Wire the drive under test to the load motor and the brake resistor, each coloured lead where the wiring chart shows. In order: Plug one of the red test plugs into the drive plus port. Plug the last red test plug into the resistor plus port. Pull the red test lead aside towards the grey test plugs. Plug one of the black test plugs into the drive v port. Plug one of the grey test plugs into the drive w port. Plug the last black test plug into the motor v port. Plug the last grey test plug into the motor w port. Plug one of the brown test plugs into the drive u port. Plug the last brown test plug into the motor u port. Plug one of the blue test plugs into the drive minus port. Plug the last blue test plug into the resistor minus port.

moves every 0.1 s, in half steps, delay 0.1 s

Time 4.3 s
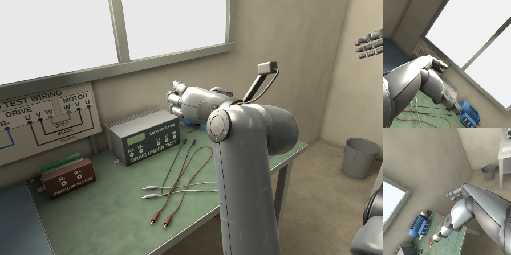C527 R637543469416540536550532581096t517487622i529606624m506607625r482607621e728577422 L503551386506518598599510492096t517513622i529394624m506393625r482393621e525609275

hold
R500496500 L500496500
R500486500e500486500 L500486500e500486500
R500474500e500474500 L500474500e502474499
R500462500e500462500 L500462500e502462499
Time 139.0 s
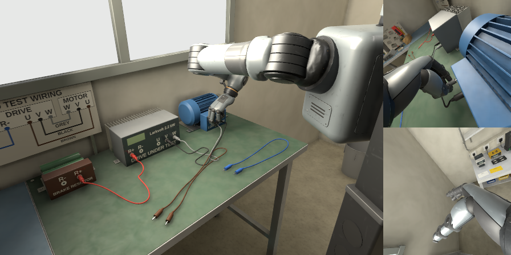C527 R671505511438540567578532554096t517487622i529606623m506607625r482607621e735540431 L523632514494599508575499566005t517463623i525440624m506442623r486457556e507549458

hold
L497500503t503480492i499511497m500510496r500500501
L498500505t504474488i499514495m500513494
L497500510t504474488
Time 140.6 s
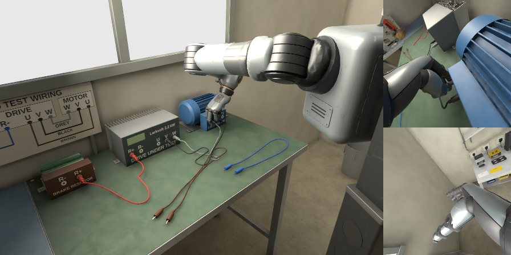C527 R672504510438540568578532554096t517487622i529606623m506607625r482607621e735540431 L522632516498599510574495567002t516459621i525440624m506441624r486457556e506548457

L495502517493500511500
Lt504479491i499514495m500513494
L495506515t504486494i499511496m500513494r500500501
L496510512503502501500t503492497i499507498m500511496
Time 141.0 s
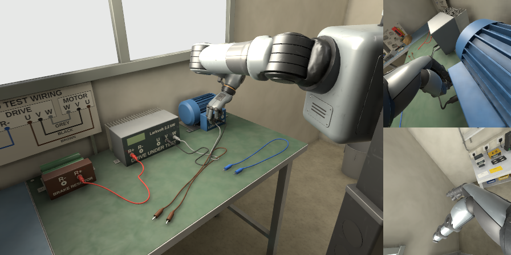C527 R671504510438540568578532554096t517487622i529606623m506607625r482607621e735540431 L521631516495600508574499567000t515454620i524444623m506440625r486457556e509549459

Lt503496499i500504499m500508497r500501502
Lt502502501i500501500m500506498r500501503
Lt502505502i500499500m500504498r500501504
hold
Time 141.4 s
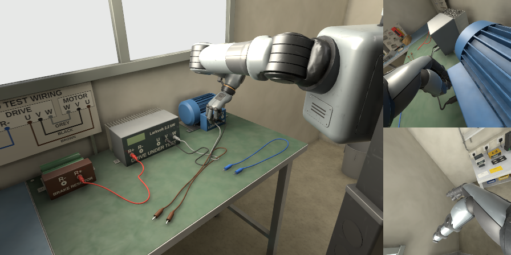C527 R671505510438540567578532554096t517487622i529606623m506607625r482607621e735540431 L521631517494599508575499567000t516456621i524444624m506441625r487458560e509548459

L502508506r500501503
L504508501
L506506498t500504501i500498500m500502499r500501502
L509506495499500498500t500509502i501494501m500498500r500500503
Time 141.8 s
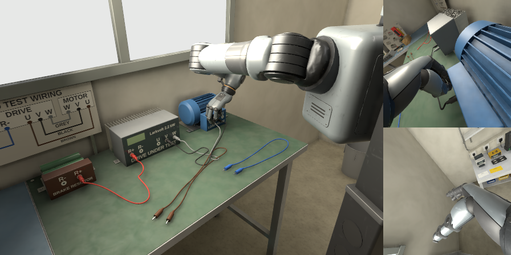C527 R671505511438540567578532554096t517487622i529606623m506607625r482607621e735540431 L521631517494599509575499566002t517460622i524443623m506440624r487460563e508548459

L509504495t499512502i501492501m500495500r500500504
L509504495t500510501i501493501m500495500
Li500495500m500496500
L501502497500498500500i500498500
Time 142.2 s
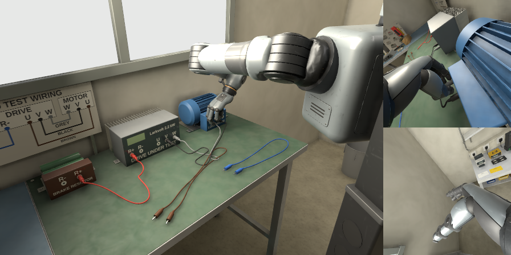C527 R671505511438540567578532553096t517487622i529606623m506607625r482607621e735540431 L523632516494599508575499566020t517471624i525435624m506435624r487459566e508548459

L502502493501492502500t500501500m500499500
L507502489501484502500i500501500m500501500
L513504483503474501500m500501500
R500500500 L516506479503466503500t500497500i500502500m500502500
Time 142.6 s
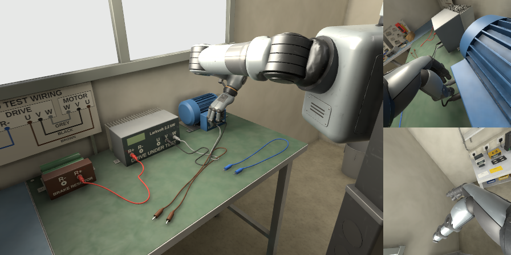C527 R671505511438540567578532553096t517487622i529606623m506607625r482607621e735539431 L524632514492599509567499574021t517472623i525434624m506434624r487459566e508550459

L517508481503470503500t500495500i500504500m500505500
L512506487501478504500
L506502494501488502500t500496500i500504500m500505500
R502500499 Lt500496500i500504500m500505500
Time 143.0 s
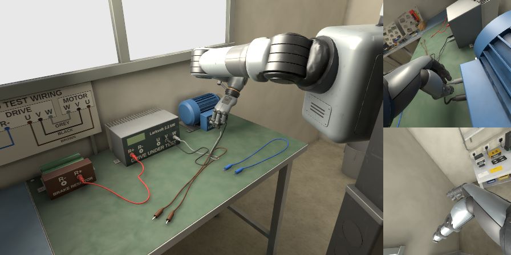C527 R671505511438540567578532554096t517487622i529606623m506607625r482607621e735539431 L526633511489599508553499585012t517467623i525438624m506439625r487459566e509552459

Lt500496500i500504500m500505500
Lt500496500i500504500m500506500
Lt500496500i500504500m500506499
Lt500496500i500504500m500506499
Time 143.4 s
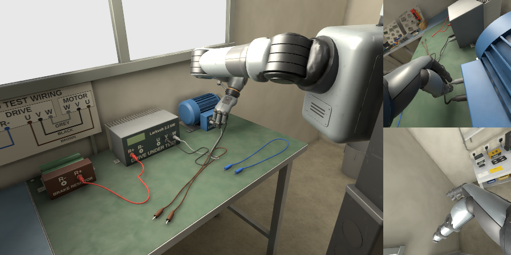C527 R671505511438540567578532554096t517487622i529606623m506607625r482607621e735540431 L526633511489599508553499585001t517462624i524444625m506445625r487459566e509552459

Lt500496500i500505500m500506499
Lt500495500i500501500m500506500
L498500505t500494500m500506500
L495500510t500493500i500499500m500505499
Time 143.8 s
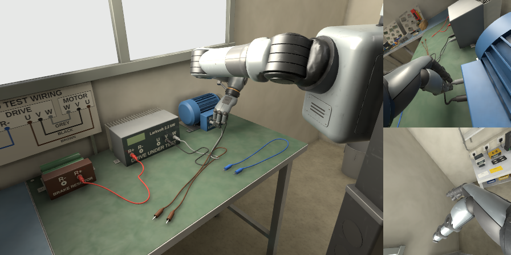C527 R671505511438540567578532554096t517487622i529606623m506607625r482607621e735540431 L526633511489599508553499585000t517460625i524443625m506448627r487459566e509552459

L491500516t501491497i499506498m500506496
L487500517t503479491i499515495m500513492r500500498
L484500521502498499500t505468484i498522492m500519489r500500497
L483500523504498499500t506465481i498524490m500520488
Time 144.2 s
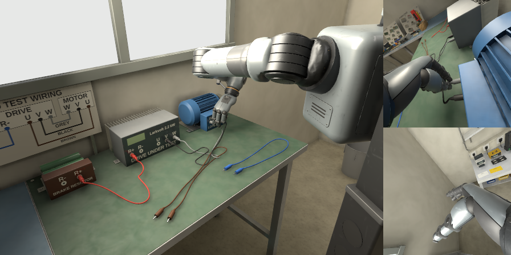C527 R672505510438540567578532554096t517487622i529606623m506607625r482607621e735540431 L526633512489599508553499585000t515456624i524442626m506450626r487459565e510552460

L483500523507500495500t507467482i498524490r500500497
L483502523512502491500r500500497
L485504523515500488500t506472486i498522491m500517490
L485506523515500488500t504479490i498521492m500515491r500500497
